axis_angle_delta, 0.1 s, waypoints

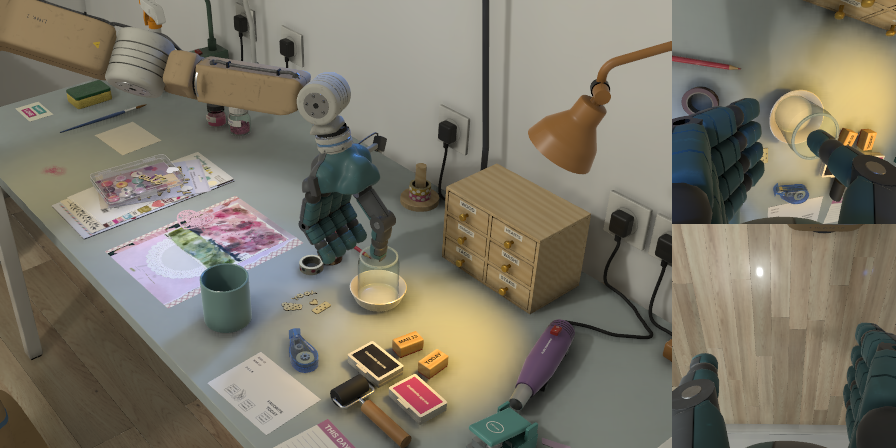R 662 -241 917, 0 0 -100, 0 100 0, 156, tips 0 -96 181, 43 93 184, 14 93 184, -14 93 184, -43 93 184. L 577 716 851, 27 6 -96, 95 17 28, 54, tips 0 42 180, 43 -38 184, 14 -38 184, -14 -38 184, -43 -38 184. Camera 1581 -111 1765, -66 51 -56, 62 79 -1

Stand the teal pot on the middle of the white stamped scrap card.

right position: 0.0 0.0 0.0; rotation: 0.72 -0.69 -0.08 0.1
left position: 0.0 0.0 1.9; rotation: -0.71 0.25 -0.66 0.7; gripper: 5.4; thumb: 0.0 -0.1 0.0; index: 0.0 0.0 0.0; little: 0.0 0.0 0.0
